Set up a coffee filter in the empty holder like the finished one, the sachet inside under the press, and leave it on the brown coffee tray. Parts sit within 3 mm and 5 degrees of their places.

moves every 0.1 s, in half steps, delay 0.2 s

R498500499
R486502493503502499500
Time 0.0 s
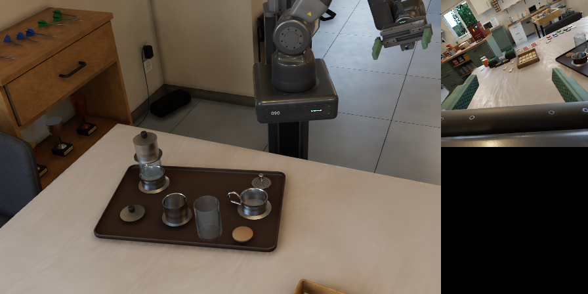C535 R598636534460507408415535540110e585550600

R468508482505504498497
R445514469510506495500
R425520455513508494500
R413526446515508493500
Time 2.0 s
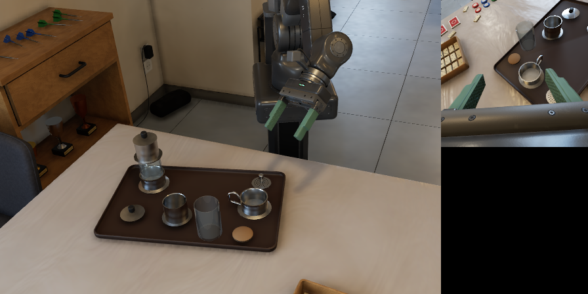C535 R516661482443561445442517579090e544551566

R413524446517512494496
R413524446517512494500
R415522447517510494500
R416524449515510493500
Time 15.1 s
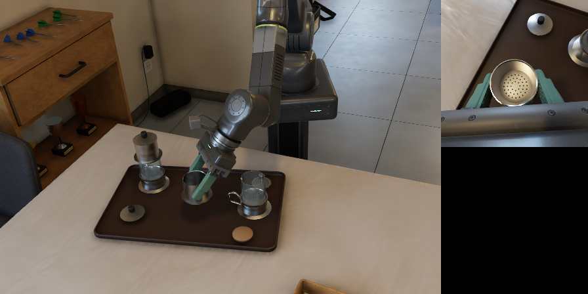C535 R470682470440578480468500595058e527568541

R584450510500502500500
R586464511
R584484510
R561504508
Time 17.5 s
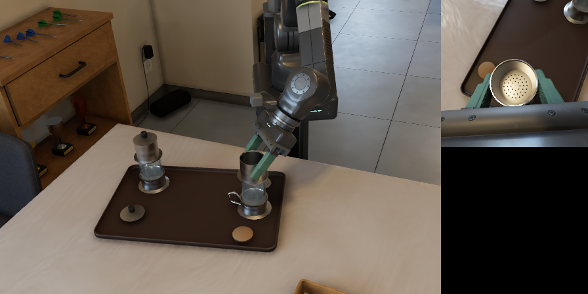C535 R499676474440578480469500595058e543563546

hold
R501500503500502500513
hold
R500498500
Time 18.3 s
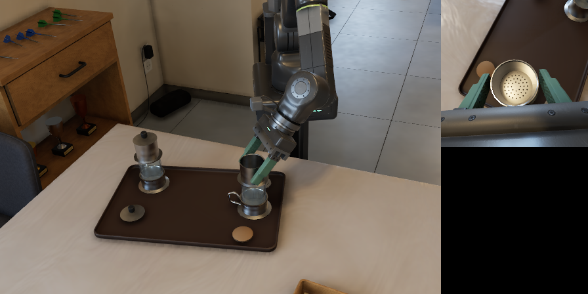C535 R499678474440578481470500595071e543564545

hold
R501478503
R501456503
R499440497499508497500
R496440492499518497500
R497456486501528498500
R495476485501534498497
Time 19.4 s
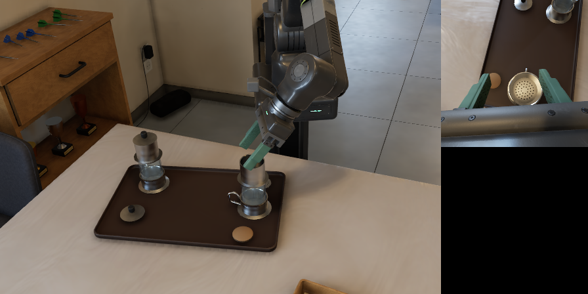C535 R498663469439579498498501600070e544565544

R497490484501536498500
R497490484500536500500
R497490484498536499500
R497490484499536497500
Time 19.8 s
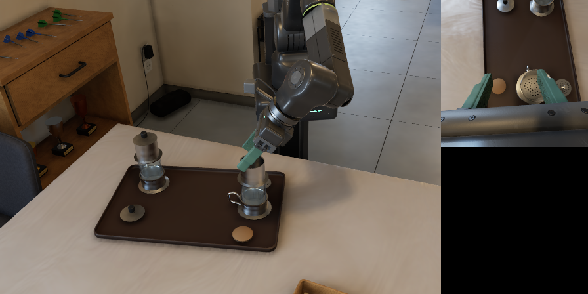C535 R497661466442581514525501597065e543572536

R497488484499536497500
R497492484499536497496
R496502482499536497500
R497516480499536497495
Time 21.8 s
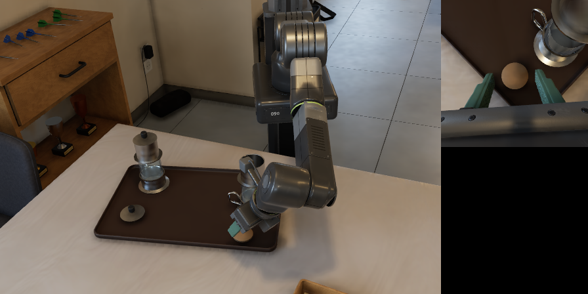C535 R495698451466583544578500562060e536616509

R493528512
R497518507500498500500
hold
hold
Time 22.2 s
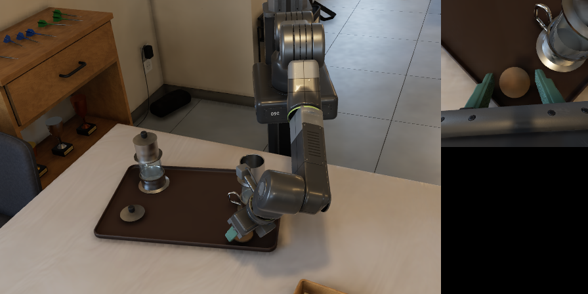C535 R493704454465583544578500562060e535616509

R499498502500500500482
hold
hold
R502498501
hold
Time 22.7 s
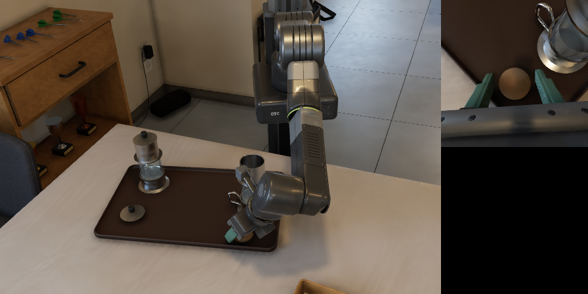C535 R493704454465583544578500563047e534617509

hold
hold
hold
R501476503499500502497
R501450503
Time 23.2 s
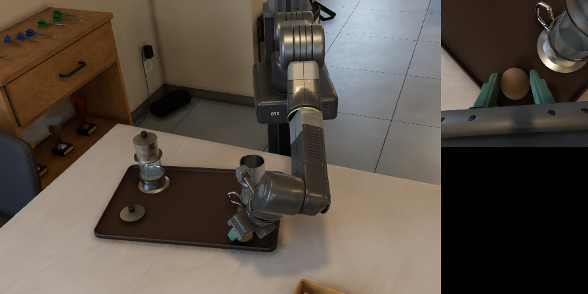C535 R493704453465583544578500563044e535617509

R501424503500498500500
R500412504
R500404506500494500500
R502402507500490500497
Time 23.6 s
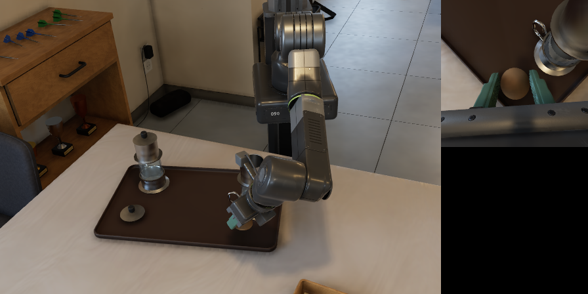C535 R493690454465583543577500563043e535608512

R504400512500484500500
R505404515500478500500
R505428521500470500497
R504456523500464500500
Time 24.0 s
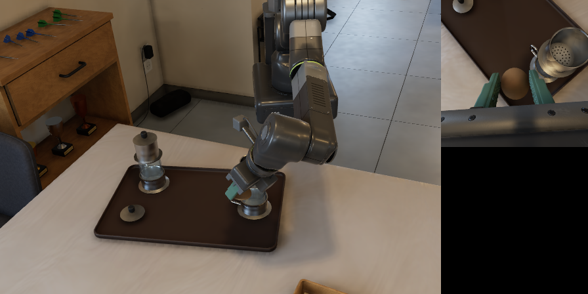C535 R494669456460583539569500572042e537594519

R506478524500462500500
R509490522500462500500
R509496522500462500497
R506496524500462500500
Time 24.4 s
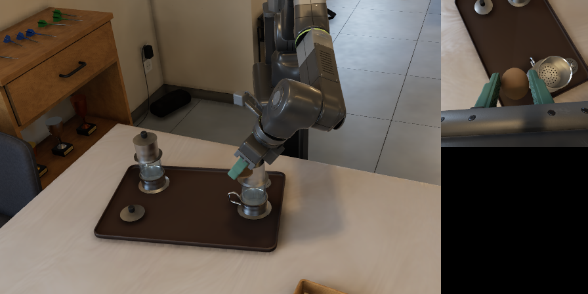C535 R495663460451583526547500588042e540580528

R506494524500462500500
R509494522500462500500
R511494523500460500500
R511494523500462500500
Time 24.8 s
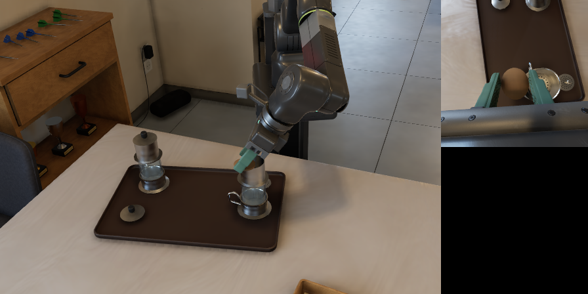C535 R496662465445583511520500598041e542570538

R509494522500462500500
R509496522500462500500
R510498525498462499500
R510502525498464499500
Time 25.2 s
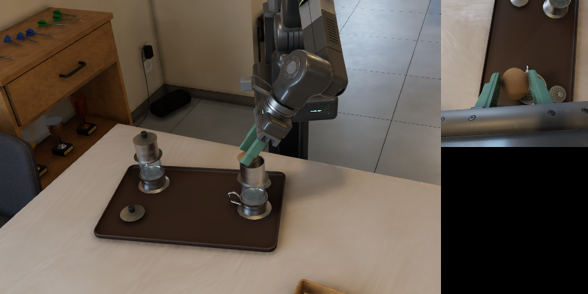C535 R498662469444583495491500600041e543562547

R509512522500472500500
R508520518500482500500
R505514510
hold
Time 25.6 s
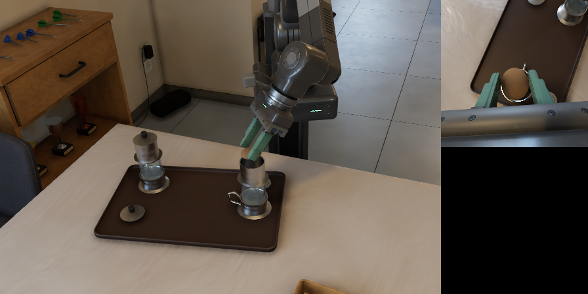C535 R500664474447583483470500595041e543558553

hold
R497504501
R498510499
R498514499
R499512502
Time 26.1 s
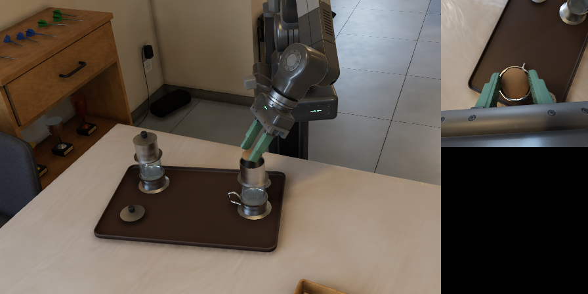C535 R500666474447583483470500595041e542558553

R499508502
R499502502500500500517
hold
hold
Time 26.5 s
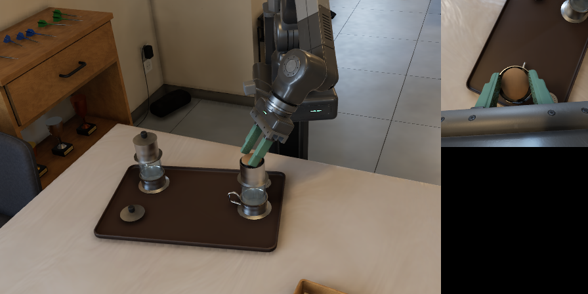C535 R500668474447583483470500595041e542559551

hold
hold
hold
R504486508500498500500
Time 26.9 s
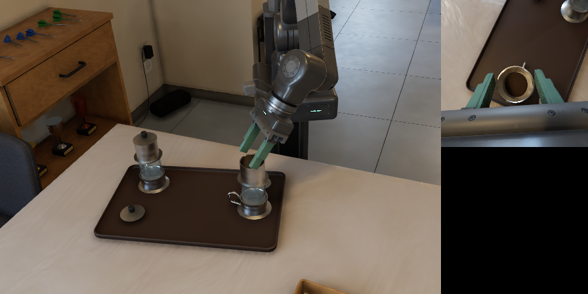C535 R500668474447583483470500595058e542559551

R509472521501496498497
R519474546501492498500
R528490568501488496500
R530518575501488496500
R527546570501488496497
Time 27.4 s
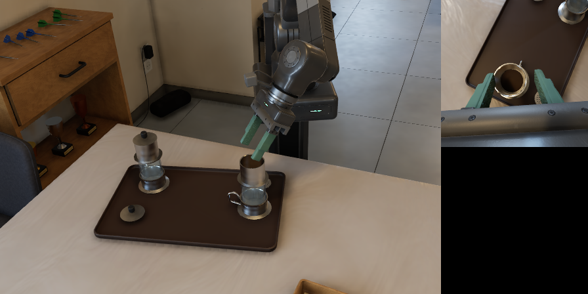C535 R503664480448584481465500594058e543553561

R523568558501492496500
R517580545501494498497
R511584532
R508580524501498498497
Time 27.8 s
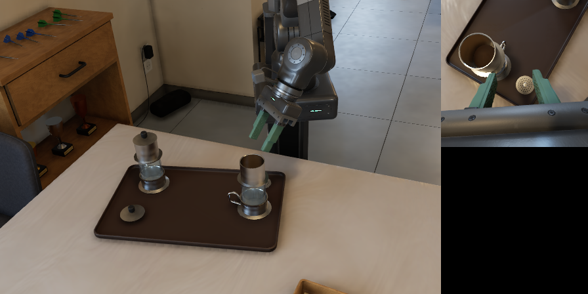C535 R508675494452585478458500591049e544554560

R506562517
R504542512501500498497
R502520505
R501506503500500500497
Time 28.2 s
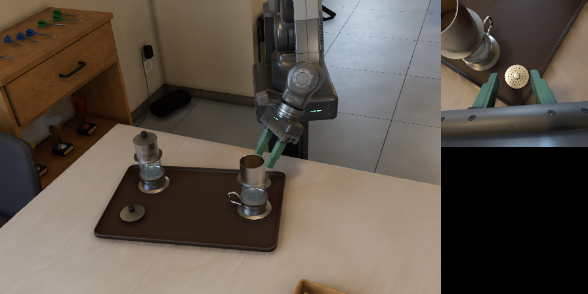C535 R510690499453585478457500590043e542559551

hold
R501498503500500500497
R499500502
R491512496
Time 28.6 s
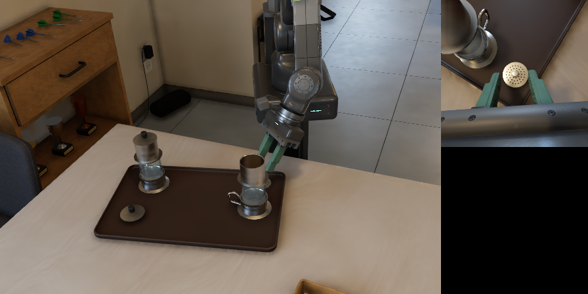C535 R510692499453585478457500590037e542560550

R483528494498500499488
R483536494
R486532497
R494518498
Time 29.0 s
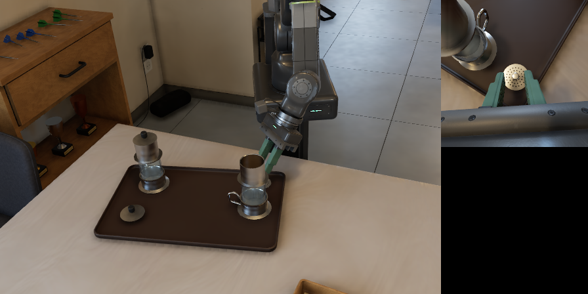C535 R507697498453585478457500591025e539564545

R497504501
hold
R499498502500498500483
hold
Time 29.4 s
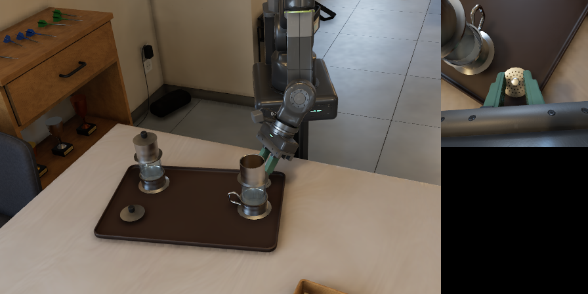C535 R506700497453585477457500590025e537565543

R501500503500500500500
hold
hold
hold
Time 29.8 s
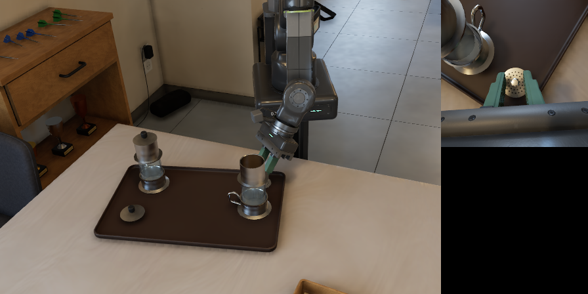C535 R506700497453585477457500590016e537565543

R500498500
R500498500500500500496
hold
hold
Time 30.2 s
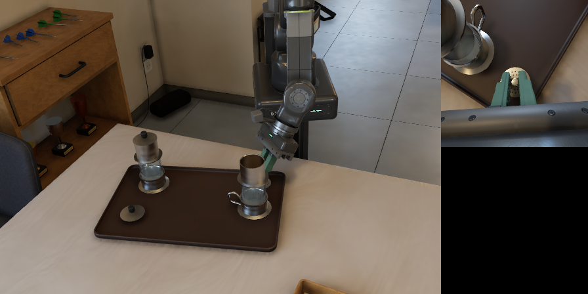C535 R506700497453585477457500590012e537565543

R499476502
R499450502
R502426501
R501414498
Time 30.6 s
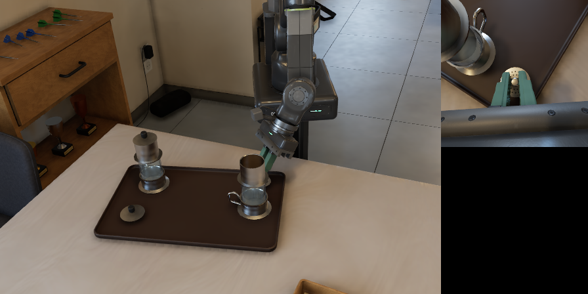C535 R506695497453585477457500590011e539562547

R500406496
R498404495500498500500
R498404489
R496404483499496502500
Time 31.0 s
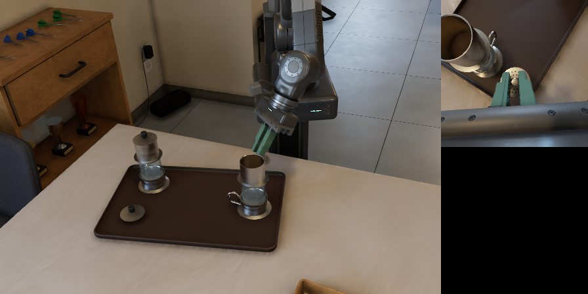C535 R506675496454586477456501590011e542552563

R491408467501494503500
R487420450500490500500
R482460427500486500500
R478502415499484502500
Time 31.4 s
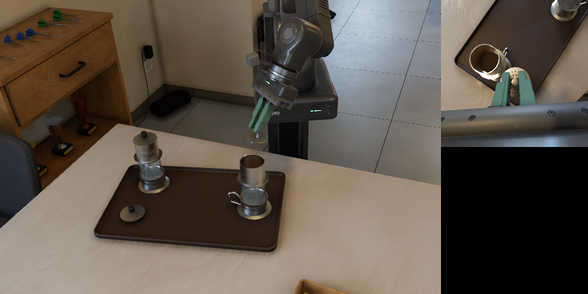C535 R504656489455585475452501588011e542548573

R482528429499488502500
R488530457500494500500
R496516483
R499504497
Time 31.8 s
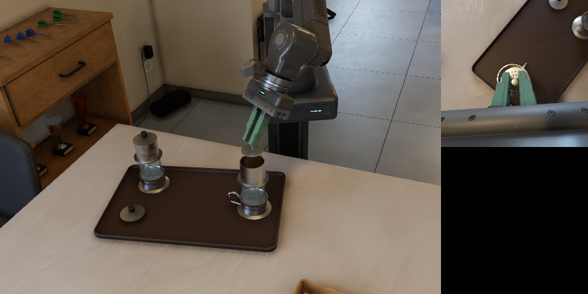C535 R501660474457586472445500583011e541553561

hold
hold
R501508503
R501518503
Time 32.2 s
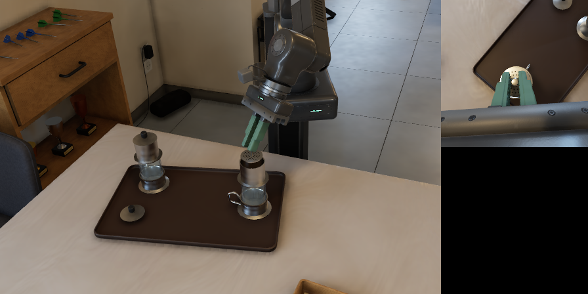C535 R501660474457585471445500583011e541554561

R500526500
R499530502
R501532503
R501532503
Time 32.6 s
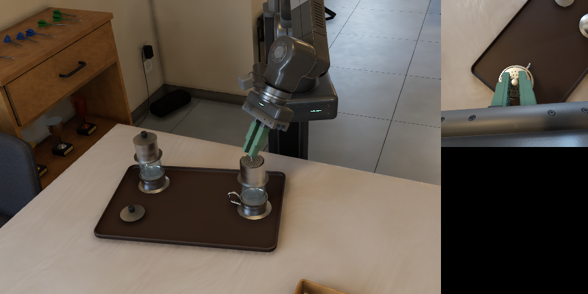C535 R501667474457585471445500583011e540555557

R501528503
R501522503
R501514503
R499506502500500500510
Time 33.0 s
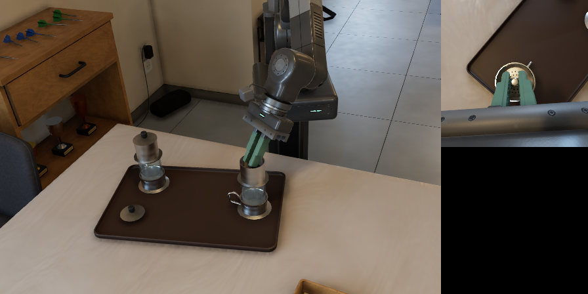C535 R501672474457585471445500583011e540558554

R499500502500498500507
hold
hold
hold
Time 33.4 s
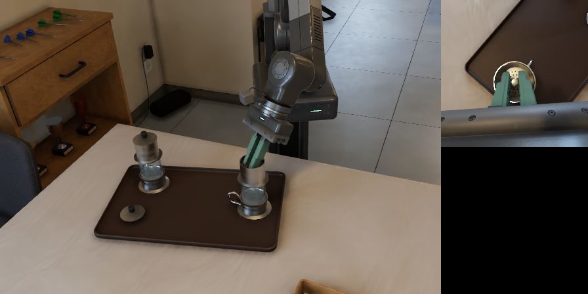C535 R501673474457586471444500583011e540558553

hold
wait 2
R499478502
R495460502499502502503
R470454501499506502500
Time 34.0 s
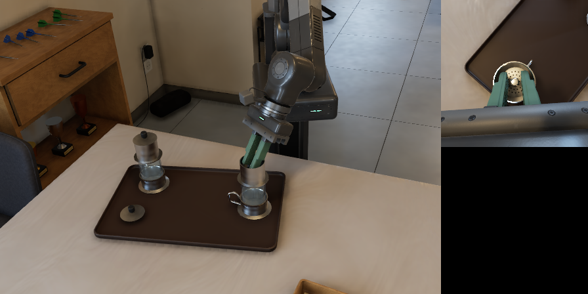C535 R501672474457586471444500583018e540557554

R439462503499510504506
R416486503499514504500
R407512504498516506508
R402530504498518506500
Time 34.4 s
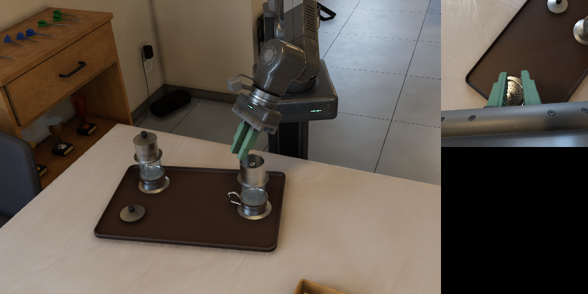C535 R489665474453584473450499587024e536556556

R404536505496516505503
R404538505496516505500
R404538505498516506503
R404536505498516506500
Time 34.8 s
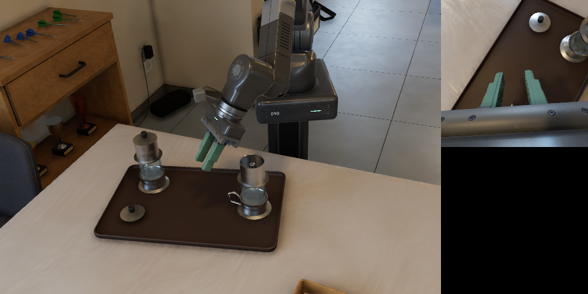C535 R468672474448582478461500592030e526563549

R406536505498516506503
R406536505498516506500
R406538505498516506504
R409540504498516506500
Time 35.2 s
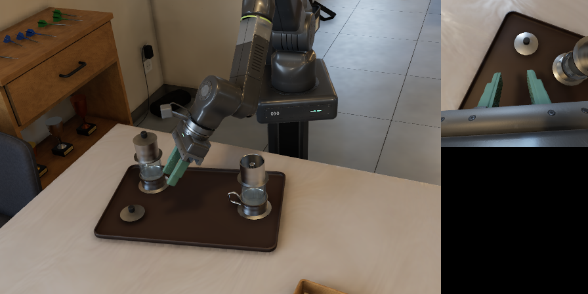C535 R447681474442580484473499596036e514572542

R418542503498514506500
R441536504498510506500
R466528504
R486512503
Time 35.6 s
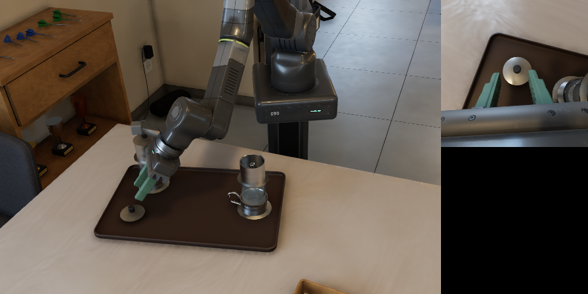C535 R430690475438578489482500598040e504582536

R497502501
hold
hold
hold
hold
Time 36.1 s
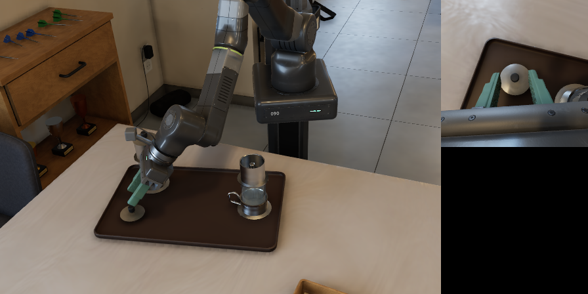C535 R428692475438577489483500598040e502584535

R504496501
hold
R504498501
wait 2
R497506501
R491516501500500500496
R485528499
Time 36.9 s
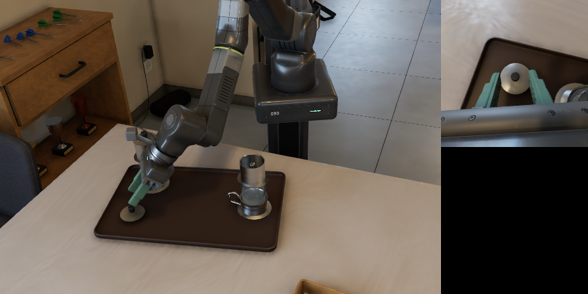C535 R428692475438577489483500598040e502584535

R484534498500500500488
R487528500
R495520502
R499508502
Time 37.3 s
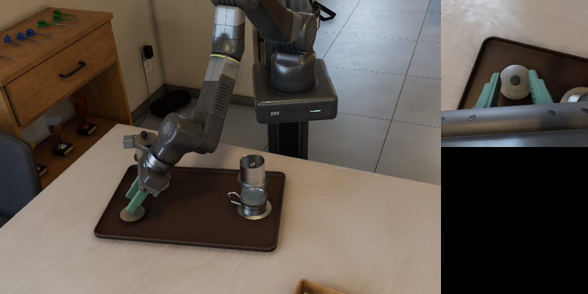C535 R425699474438578489483500598029e498589533

hold
hold
R502498501500500500481
hold
hold
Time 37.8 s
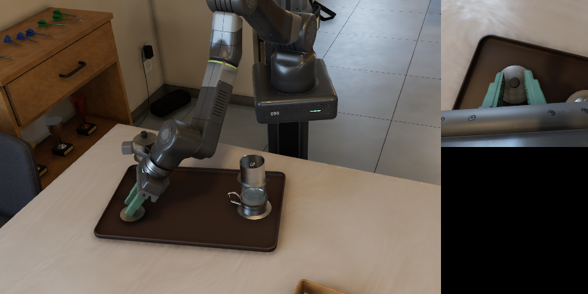C535 R424701474438578489483500599028e498590532

hold
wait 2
R502496501498500499494
R502496501498500499504
R501498503
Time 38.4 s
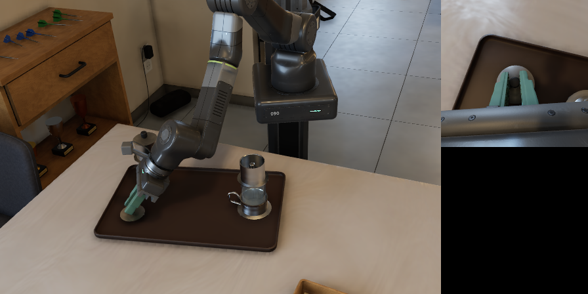C535 R424701474438578489483500598015e498590532

hold
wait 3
R510478502
R523458502499496502500
R549440501499490502500
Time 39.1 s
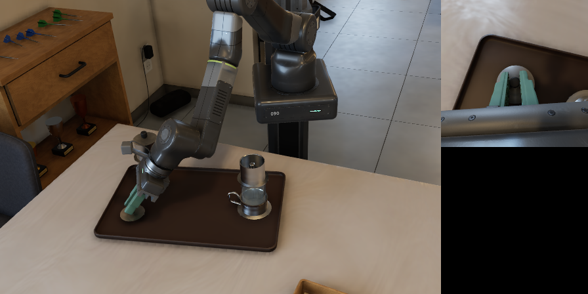C535 R425698474438578489482501598015e498589533

R573438499500484500500
R588438499500482500500
R592442500502480501500
R594442499500480500500
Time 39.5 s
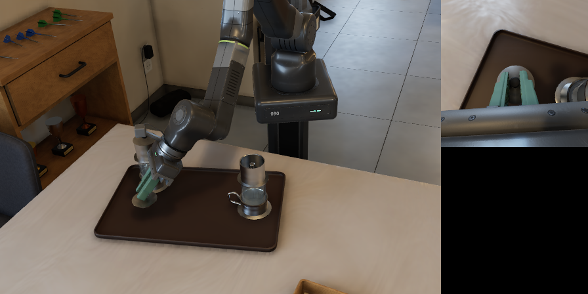C535 R439687474439577482473501596015e508577539

R597444498501480498500
R596444500501478498500
R596444500500478500500
R596444502500480500500
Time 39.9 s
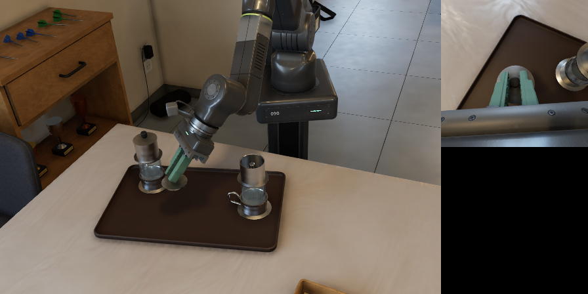C535 R459675474443578473458500591015e520565547

R596444500500480500500
R596446500500480500500
R598450500500480500500
R601462499501480498500
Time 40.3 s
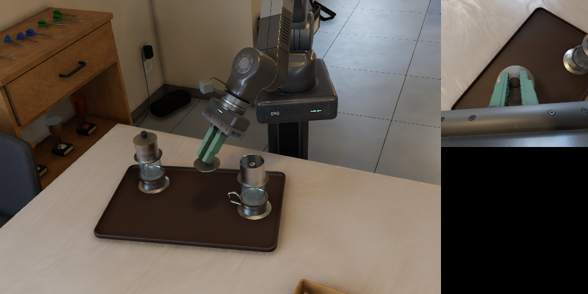C535 R480663474447577465444500583015e531556558

R596480500501480498500
R571504499500486500500
R540522500
R517520500
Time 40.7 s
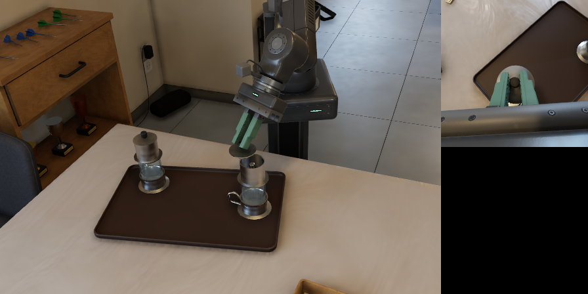C535 R499659473452577458434500575015e539552564

hold
hold
hold
hold
hold
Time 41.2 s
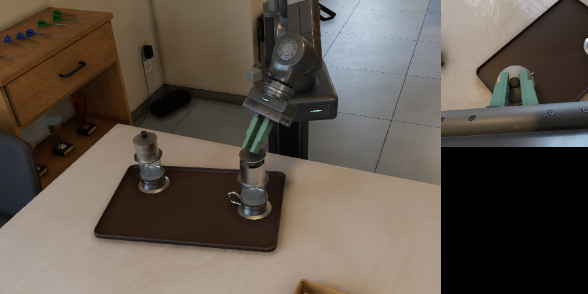C535 R501661473453578458434500575015e540553562

R499498504
hold
hold
R499498502
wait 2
R499504502
R500510500
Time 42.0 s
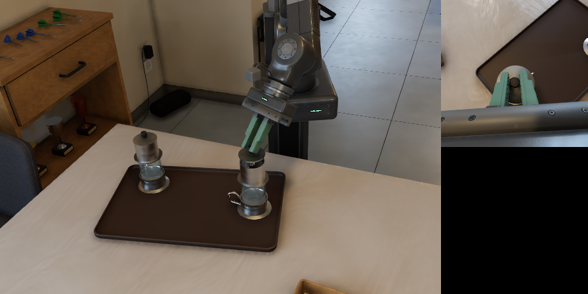C535 R501661473453578458434500575015e539553562

R500512500
R500512500
R499512502
R501510503
